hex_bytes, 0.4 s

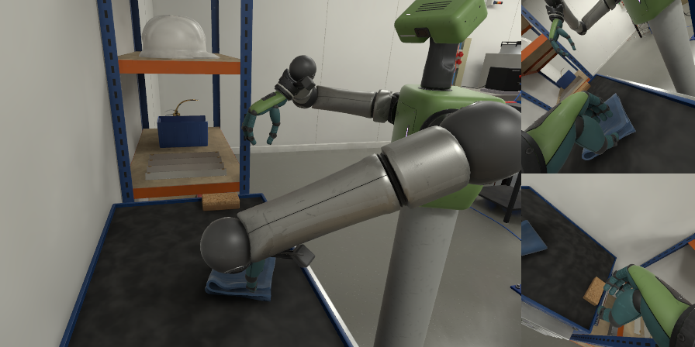R 9 250 925, -5 100 0, -97 -5 -24, 31, tips 15 24 124, 21 70 125, 4 69 125, -13 70 122, -28 72 109. L 1 415 539, 4 97 25, -15 26 -96, 32, tips 15 -23 124, 21 -70 125, 4 -70 125, -13 -71 121, -27 -73 109. Camera 464, 1 35 93, 100 -3 0

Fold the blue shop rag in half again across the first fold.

800800800800800800AE78008008008008008008008008008008008008008008008068728DB82880B7FDADF7F87F380580080E80080080080080080C80080080C800
